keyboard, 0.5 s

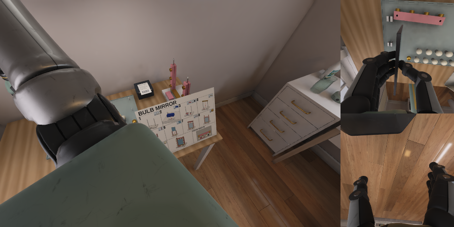R 265 1115 -312, 8 99 -9, 73 1 69, 126, tips 0 -79 143, 23 77 145, 0 78 144, -23 78 145. L -634 477 418, -4 99 -12, 94 8 34, 0, tips 0 10 145, 23 -8 146, 0 -8 147, -23 -8 147. Base. Head 49 53. Camera 1486, 0 80 60, 100 0 0

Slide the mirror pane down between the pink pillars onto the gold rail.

L> d3 r3 w24 q11
